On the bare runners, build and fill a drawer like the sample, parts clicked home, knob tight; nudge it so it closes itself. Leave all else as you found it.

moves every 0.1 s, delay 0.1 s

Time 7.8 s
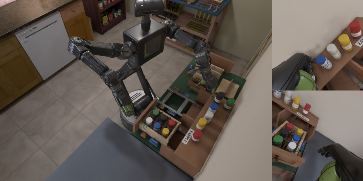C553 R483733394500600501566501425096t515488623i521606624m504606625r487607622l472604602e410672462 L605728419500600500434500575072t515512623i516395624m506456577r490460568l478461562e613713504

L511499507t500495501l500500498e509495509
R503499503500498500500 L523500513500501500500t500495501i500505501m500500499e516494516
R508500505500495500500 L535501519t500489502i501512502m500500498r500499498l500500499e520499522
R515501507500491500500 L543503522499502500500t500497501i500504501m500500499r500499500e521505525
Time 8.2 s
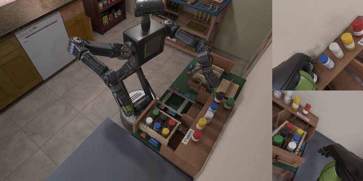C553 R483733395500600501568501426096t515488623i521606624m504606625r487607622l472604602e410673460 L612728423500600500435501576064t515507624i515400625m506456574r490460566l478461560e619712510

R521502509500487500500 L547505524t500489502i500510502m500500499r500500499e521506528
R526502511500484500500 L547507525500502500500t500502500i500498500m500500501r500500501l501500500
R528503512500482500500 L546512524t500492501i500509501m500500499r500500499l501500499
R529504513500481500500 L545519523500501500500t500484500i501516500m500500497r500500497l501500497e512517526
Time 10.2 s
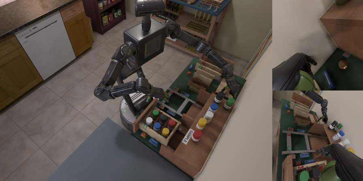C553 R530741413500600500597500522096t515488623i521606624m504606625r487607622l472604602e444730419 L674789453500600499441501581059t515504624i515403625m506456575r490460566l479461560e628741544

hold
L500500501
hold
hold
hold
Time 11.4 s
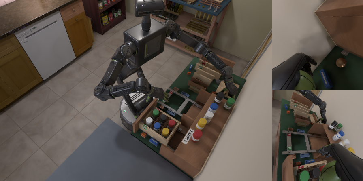C553 R529740413500600501597500522096t515488623i521606624m504606625r487607622l472604602e444730419 L674792453500600498441501581059t515504624i515403625m506456575r490460566l479461560e628742543

L499504500
L499508498t500495500i500506500
L500511498t500495500i500506500e498500493
L500513499t500495500i500506500
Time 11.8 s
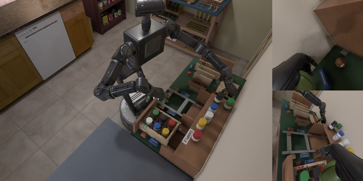C553 R529740413500600500597500522096t515488623i521606624m504606625r487607622l472604602e444730419 L673794452500600498441501581051t515498624i515410625m506456575r490460566l479461560e627742542

L499511499t500495500i500506500
L499509501t500496500i500506500
Lt500496500i500506500
L500500502t500496500i500505500
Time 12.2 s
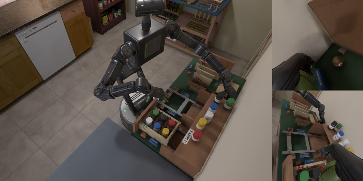C553 R529740413500600501597500522096t515488623i521606624m504606625r487607622l472604602e444730419 L674799451500600499441501581041t515493624i515417625m506456575r490460566l479461560e626743541

L499499501t500496500i500505500
Lt500496500i500505500
Lt500501500i500501500
Lt500491499i501509499m500500498r500500499l500500499
Lt501480498i502518497m500500497r500500497l501500497
Lt502473496i503525495
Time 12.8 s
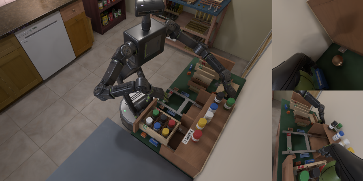C553 R529740413500600501597500522096t515488623i521606624m504606625r487607622l472604602e444730419 L673799451500600498441501581035t515489624i515422625m506456574r490460566l478461559e626744541

Lm500500497r500500497
L500497501t502472495i503527494m500500497r500500497l501500498
L500491501m500500497l501500498
L497483502m500500497r500500497l500500498
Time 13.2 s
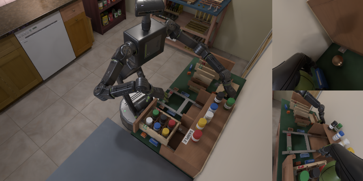C553 R529740413500600501597500522096t515488623i521606624m504606625r487607622l472604602e444730419 L673799451500600499441501581034t515488624i515423625m506456570r490460562l479461556e626743541

L486475505500499500500m500500497r500500497l500500498
L473469509500497500500
L463469512500497500500m500500497r500499497l500499498
L458470514500497500500
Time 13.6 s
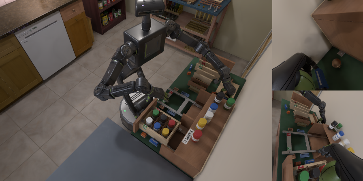C553 R529740413500600501597500522096t515488623i521606624m504606625r487607622l472604602e444730419 L666788454501600498439502579034t515488624i515423625m506456566r490460559l479461554e629742549

L456471514500496501500m500500497l500499498
L455471514500496501500
L454472514500497501500m500499498r499499499l500499499e503495508
L454472513501497500500e503494503
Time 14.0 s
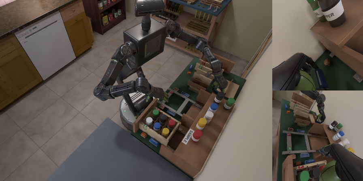C553 R529740413500600501597500522096t515488623i521606624m504606625r487607622l472604602e444730419 L647776459501600498435502576034t515488624i515423625m506456563r490459557l478459552e630741556

L454473512501496500500
L452474511500495501500r500498499
L450476509500495501500
L449479507501495501500
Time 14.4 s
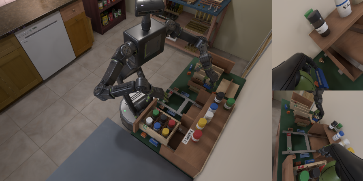C553 R529740413500600501597500522096t515488623i521606624m504606625r487607622l472604602e444730419 L627765464501600497430502572034t515488624i515423625m506455562r490458556l478459551e630740553

L448485502501494501500
L448493498500493501500e492499462
L451504495500493500500e494491463
L458515494501493500500e495488467
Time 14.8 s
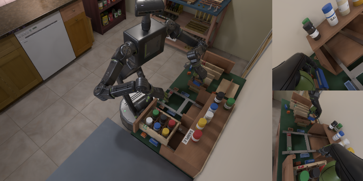C553 R529740413500600501597500522096t515488623i521606624m504606625r487607622l472604602e444730419 L605761464500600497424502565034t515488624i515423625m506455562r490457556l478459551e627740539

L471526496e495495480
L484534498500498501500e495507495
L494538501e494515504
L499536502e495516508
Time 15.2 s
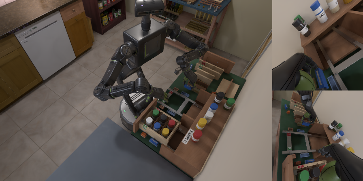C553 R529740413500600501598500522096t515488623i521606624m504606625r487607622l472604602e444730419 L594773462500600498420501560034t515488624i515423625m506455562r490457556l478459551e625741535

L500529502e496512507
L500520501
L500510501
hold
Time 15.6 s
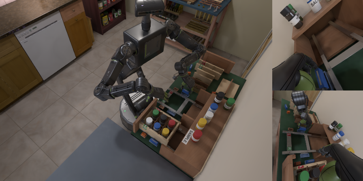C553 R529740413500600501597500522096t515488623i521606624m504606625r487607622l472604602e444730419 L594785462500600498420501560034t515488624i515423625m506455562r490457556l478459551e624745537

hold
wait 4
L501499502
hold
hold
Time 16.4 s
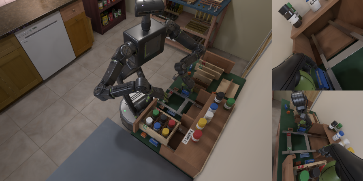C553 R529740413500600501597500522096t515488623i521606624m504606625r487607622l472604602e444730419 L595785462500600498420501560034t515488624i515423625m506455562r490457556l478459551e624745538

L500499501
L500500501
L501504502500499499500
L502508504
L502509504
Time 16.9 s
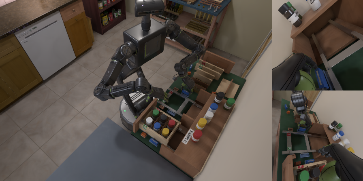C553 R529740413500600501597500522096t515488623i521606624m504606625r487607622l472604602e444730419 L595787463501600499420501560034t515488624i515423625m506455562r490457556l478459551e624746538

L501508503
L500506502
L500505502
hold
